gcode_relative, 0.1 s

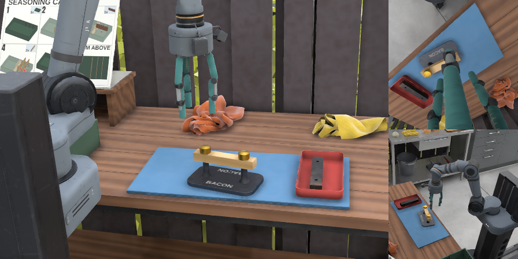R 438 -209 213, 0 0 -100, -8 100 0, 70. Camera -795 -570 674, 89 26 -37, 26 -96 -5

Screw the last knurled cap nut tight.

M2
